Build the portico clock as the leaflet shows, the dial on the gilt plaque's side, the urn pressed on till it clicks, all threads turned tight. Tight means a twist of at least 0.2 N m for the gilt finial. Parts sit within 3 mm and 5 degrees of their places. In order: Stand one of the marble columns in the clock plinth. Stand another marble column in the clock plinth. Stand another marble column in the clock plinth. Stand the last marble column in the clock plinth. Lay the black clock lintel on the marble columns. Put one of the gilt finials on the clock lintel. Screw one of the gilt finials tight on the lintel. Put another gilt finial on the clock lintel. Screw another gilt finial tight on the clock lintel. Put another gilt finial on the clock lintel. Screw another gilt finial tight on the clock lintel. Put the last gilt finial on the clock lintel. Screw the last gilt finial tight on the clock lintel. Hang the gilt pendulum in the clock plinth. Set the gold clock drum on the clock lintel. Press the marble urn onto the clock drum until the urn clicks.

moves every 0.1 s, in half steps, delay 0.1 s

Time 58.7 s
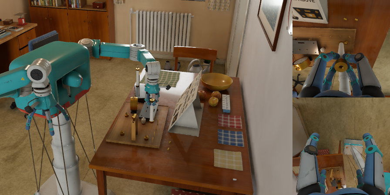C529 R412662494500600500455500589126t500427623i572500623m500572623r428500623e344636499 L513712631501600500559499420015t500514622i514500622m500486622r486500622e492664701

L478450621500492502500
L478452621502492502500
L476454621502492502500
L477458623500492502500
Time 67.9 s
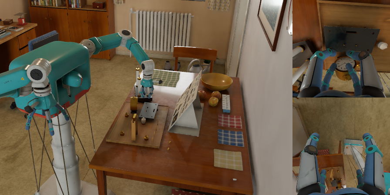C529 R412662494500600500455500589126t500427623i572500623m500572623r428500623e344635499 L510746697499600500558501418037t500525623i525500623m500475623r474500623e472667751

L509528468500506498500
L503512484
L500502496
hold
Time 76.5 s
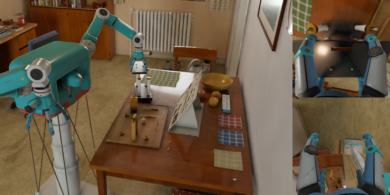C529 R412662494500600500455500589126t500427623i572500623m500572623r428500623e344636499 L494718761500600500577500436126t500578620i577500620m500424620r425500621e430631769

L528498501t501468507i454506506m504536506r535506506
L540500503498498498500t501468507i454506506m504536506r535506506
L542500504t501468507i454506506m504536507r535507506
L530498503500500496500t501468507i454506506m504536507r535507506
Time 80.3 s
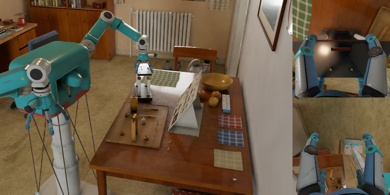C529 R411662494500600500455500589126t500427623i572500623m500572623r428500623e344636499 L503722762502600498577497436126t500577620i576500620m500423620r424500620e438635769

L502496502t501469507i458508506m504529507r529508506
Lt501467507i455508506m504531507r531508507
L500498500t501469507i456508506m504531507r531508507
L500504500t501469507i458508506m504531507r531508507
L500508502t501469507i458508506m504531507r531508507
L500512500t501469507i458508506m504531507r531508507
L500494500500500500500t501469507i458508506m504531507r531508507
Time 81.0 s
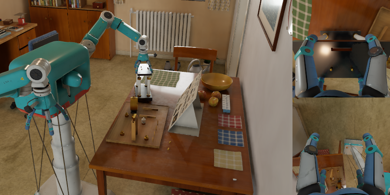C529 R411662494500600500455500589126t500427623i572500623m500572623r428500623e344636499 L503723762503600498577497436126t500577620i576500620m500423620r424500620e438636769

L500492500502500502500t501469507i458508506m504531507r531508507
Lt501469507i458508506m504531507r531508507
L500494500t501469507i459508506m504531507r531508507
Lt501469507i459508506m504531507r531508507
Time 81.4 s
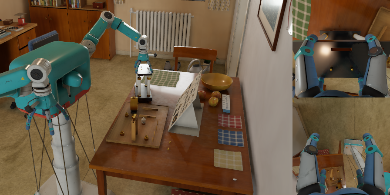C529 R411662494500600500455500589126t500427623i572500623m500572623r428500623e344636499 L503723762502600497577497437126t500577620i576500620m500423620r424500620e438635769

Lt501469507i459508506m504531507r531509507
Lt501469507i459509506m504531507r531509507
L498494500504500502500t501469507i459509506m504531507r531509507
L496492502t501469507i459509506m504531507r531509507
L496496502t501469507i459509506m504531507r531509507
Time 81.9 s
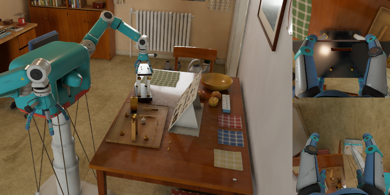C529 R412662494500600500455500589126t500427623i572500623m500572623r428500623e344636499 L503722762502600498577497437126t500577620i576500620m500423620r424500620e437635769

L496502502t501469507i459509506m504531507r531509507
L496506502t501469507i459509506m504531507r531509507
L498510502t501469507i459509506m504531507r531509507
L498514502504502502500t501468507i459509506m504531507r531509507
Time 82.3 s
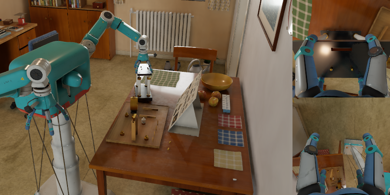C529 R411662494500600500455500589126t500427623i572500623m500572623r428500623e344636499 L502723762502600498577497437126t500577620i576500620m500423620r424500620e438635769

L498492500502500500500t501468507i459509506m504531507r531509507
L498490500504500502500t501469507i459509506m504531507r532509507
L500494500t501469507i459509506m504531507r532509507
Lt501469507i460509506m504531507r532509507
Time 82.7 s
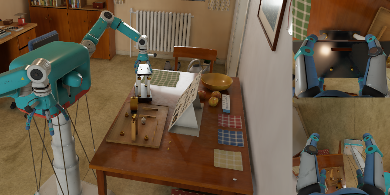C529 R412662494500600500455500589126t500427623i572500623m500572623r428500623e344636499 L502723762502600497577496437126t500577620i576500620m500423620r424500620e437635769

Lt501469506i460509506m503531507r532509506
Lt501469506i460509506m503531507r532509506
L498490500504500500500t501469506i460509506m503531507r532509506
Lt501469507i460509506m503531507r532509507
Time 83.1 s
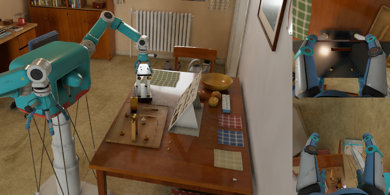C529 R412662494500600500455500589126t500427623i572500623m500572623r428500623e344636499 L502723762502600498577498436126t500576620i576500620m500423620r424500620e438635769

L496490498t501469506i460509506m503531507r532509506
L496496498t501469506i460509506m503531507r532509506
L498502498t501469506i460509506m503531507r532509506
L498504500t501469506i460509506m503531507r532509506
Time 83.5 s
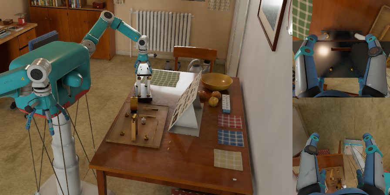C529 R412662494500600500455500589126t500427623i572500623m500572623r428500623e344636499 L502723762502600500577498436126t500577620i576500620m500423620r424500620e438635769

L498504500t501469506i460509506m503531507r532509506
L498506500t501469506i460509506m503531507r532509506
L498506500t501469506i460509506m503531507r532509506
L498504500t501469506i461509506m503531507r532509506
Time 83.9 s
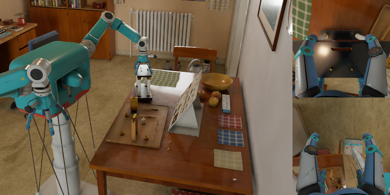C529 R412662494500600500455500589126t500427623i572500623m500572623r428500623e344636499 L502726762502600500577499436126t500576620i576500620m500423620r424500620e439636769

L498504500t501469506i461509506m503531507r532509506
L498504500t501469506i461509506m503531507r532509506
L498500500t501469506i461509506m503531507r531509506
Lt501469506i461509506m503531507r531509506
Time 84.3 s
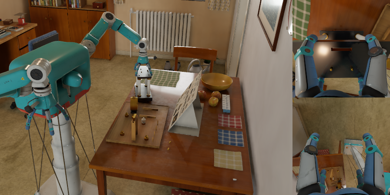C529 R412662494500600500455500589126t500427623i572500623m500572623r428500623e344636499 L502728762502600500577498436126t500577620i576500620m500423620r424500620e439637769

Lt501470506i462509506m503530507r531509506
Lt501470506i462509506m503530507r531509506
L498494500500500500500i462509506m503530507r531509506
Li462509506m503530507r531509506
L500494500i462509506m503530507r531509506
Lt501470507i462509506m503530507r531509507
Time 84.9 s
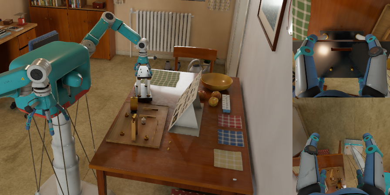C529 R412662494500600500455500589126t500427623i572500623m500572623r428500623e344636499 L502728762503600500577498436126t500577620i576500620m500423620r424500620e439637769

Li462509506m503530507r531509506
L498494500i462509506m503530507r531509506
Li463509506m503530507r531509506
Lt501469506i463509506m503530507r531509506
Lt501469506i463509506m503530507r531509506
L498498500t501482506i478505506m502518506r519505506
Lt500497501i496501501m500503501r503501501
Lt500501500i501500500m500499499r499500500
Lt500502500i502500501m500498499r498500500
L500496500t500502499i502500500m500497498r497500500
Lt500505497i505500497m500493496r494500497
Lt500509493i509500493m500483489r489500493
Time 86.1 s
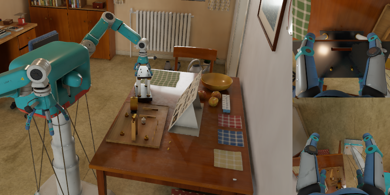C529 R411662494500600500455500589126t500427623i572500623m500572623r428500623e344636499 L502728762502600500577498436126t500581618i581500619m500419617r419500618e439637769

Lt500507494m500484489
Lt500503498i504500497m500492495r496500497
Lt500499501i499500501m500501501r501500501
Lt500498502m500505503r503500502
Lm500507504
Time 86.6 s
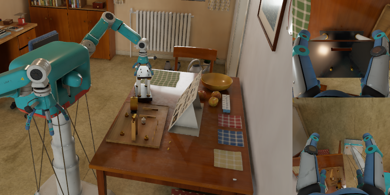C529 R411662494500600500455500589126t500427623i572500623m500572623r428500623e344636499 L502728762502600500577498436126t500587614i587500614m500407610r412500614e439637769

Lm500507505
Lm500504503
Lr501500500
hold
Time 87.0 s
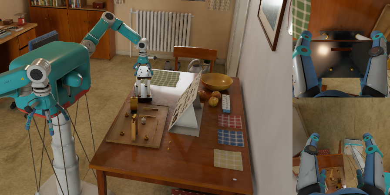C529 R412662494500600500455500589126t500427623i572500623m500572623r428500623e344636499 L502728762502600500577498436126t500586615i586500615m500414615r415500615e439637769

hold
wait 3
L500498502498500502500
hold
hold
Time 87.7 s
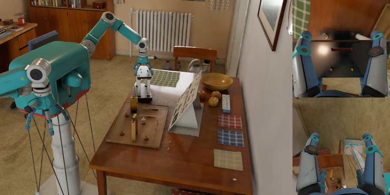C529 R412662494500600500455500589126t500427623i572500623m500572623r428500623e344636499 L502728762501600499577499436126t500586615i586500615m500414615r415500615e440637769

L498474500t500497502i496500502m500503502r501500501
L496446498t500488507i488500507m500512507r509500506
L496418496t500487508i487500508m500513508r511500507
L493408486500502500500t500489506i489500506m500512506r511500507
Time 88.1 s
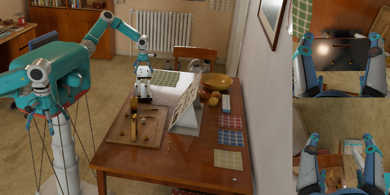C529 R411662494500600500455500589126t500427623i572500623m500572623r428500623e344636499 L502718762501600499577499436126t500577620i578500620m500422620r420500619e436634769

L486436446500514500500t500492502i489500503m500511503r511500504
L474480405500526500500t500493501i489500501m500511501r511500502
L470508385500532500500i487500500m500513500r510500501
L470518381500534500500t500497500i488500500m500512500r513500500
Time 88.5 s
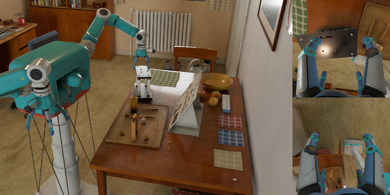C529 R411662494500600500455500589126t500427623i572500623m500572623r428500623e344636499 L498711744502600500566499425118t500568623i564500623m500436623r434500623e433631769

L470522381500532500500t500496500i488500500m500512500r512500500
L470524381500532502500t500491500i488500500m500512500r512500500
L468526383500532502500t500490500i488500500m500512500r512500500
L468530383500532500500t500490500i488500500m500512500r512500500
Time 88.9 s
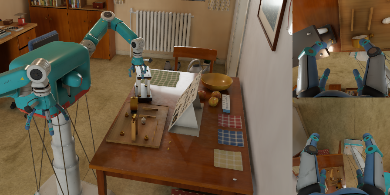C529 R411662494500600500455500589126t500427623i572500623m500572623r428500623e344636499 L491717719501600500546500411096t500559624i550500623m500450623r447500623e444638767

L470532385500532500500t500491500i488500500m500512500r512500500
L470536385500532500500t500491500i488500500m500512500r512500500e591564459
L470540387500532500500t500491500i488500500m500512500r512500500
L472542387500530500500t500491500i488500500m500512500r512500500
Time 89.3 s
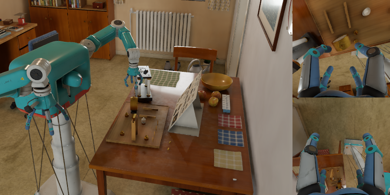C529 R412662494500600500455500589126t500427623i572500623m500572623r428500623e344636499 L486725693501600500523500403071t500548623i537500623m500464623r461500623e463651759

L470548389498528502500t500491500i489500500m500511500r512500500
L470550391498528500500t500488500i495500500m500505500r510500500
L470554393500528500500t500488500i495500500m500505500r505500500
L472556395500528500500t500487500r504500500e554570394
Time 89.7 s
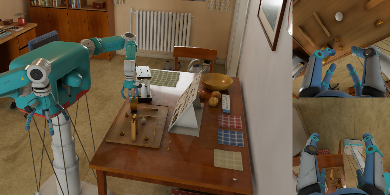C529 R412662494500600500455500589126t500427623i572500623m500572623r428500623e344636499 L480736670500600500502500400049t500535624i528500623m500473623r473500623e480669741

L472558395500530500500t500497499i494500499m500506499r505500499e542564390
L472558395500530500500t500489496i482500493m500518493r519500493e530562387
L470558395498528500500t500497499i497500499m500502499r502500499
L472556399498528500500t500489497i490500496m500510496r510500496
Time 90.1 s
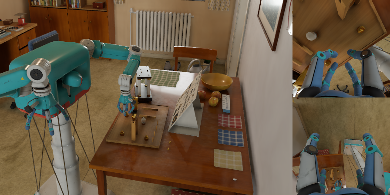C529 R412662494500600500455500589126t500427623i572500623m500572623r428500623e344636499 L474749646500600501481501402027t500525621i516500620m500484620r484500620e487683716

L475550411500524500500t500500502i509500503m500491503r491500503
L479540427500520498500
L486526450498514498500m500491503
L491514470498508500500
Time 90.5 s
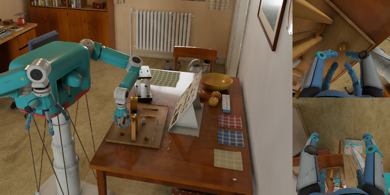C529 R412662493500600500455500589126t500427623i572500623m500572623r428500623e344636499 L470759630500600501466501406034t500524623i523500622m500477622r476500622e486690699

L496506488
hold
hold
hold
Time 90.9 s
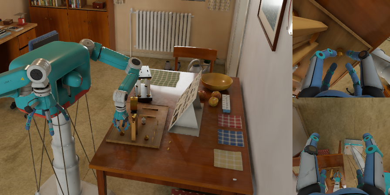C529 R412662494500600500455500589126t500427623i572500623m500572623r428500623e344636499 L470760629500600500465500406036t500525623i525500623m500475623r475500623e486691697

L502514502
L506528502
L504532502
L502530502
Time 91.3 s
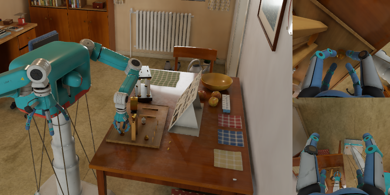C529 R412662494500600500455500589126t500427623i572500623m500572623r428500623e344636499 L471765629500600500465500406036t500525623i525500623m500475623r475500623e485693698

L500528502
L500524500
L498512500
hold
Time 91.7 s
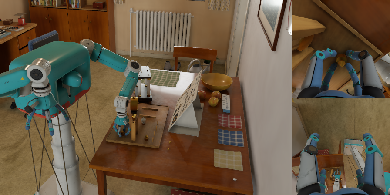C529 R412662494500600500455500589126t500427623i572500623m500572623r428500623e344636499 L471770629500600500465500406036t500525623i525500623m500475623r475500623e484696697

hold
L500498502t500496500i497500500m500504500r503500500
Lt500488500i489500500m500512500r511500500
Lt500489500
Lt500497499i496500499m500504499r504500499
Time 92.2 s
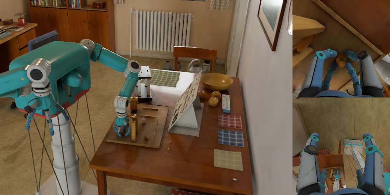C529 R412662494500600500455500589126t500427623i572500623m500572623r428500623e344636499 L471770629500600500465500406025t500519624i520500623m500480623r480500623e484696697

Lt500493496i490500495m500511494r510500495
Lt500488493i484500491m500518490r516500491
Lt500486493i482500491m500519490r518500491
Li483500491
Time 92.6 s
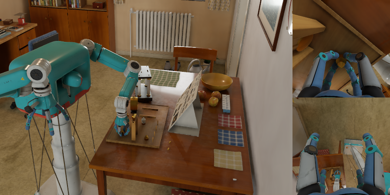C529 R412662494500600500455500589126t500427623i572500623m500572623r428500623e344636499 L471770629500600500465500406019t500516622i516500622m500483622r484500622e484696697

hold
hold
L498468500
L500436500
L502404502
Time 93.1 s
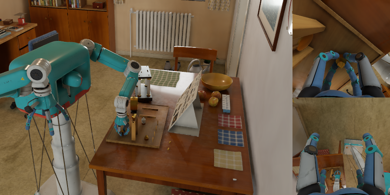C529 R412662494500600500455500589126t500427623i572500623m500572623r428500623e344636499 L471766629500600500465500406019t500516622i516500622m500484622r484500622e485693698

L502386510500496500500
L509390540500468500500
L517408571500438500500
L524430597500414500500
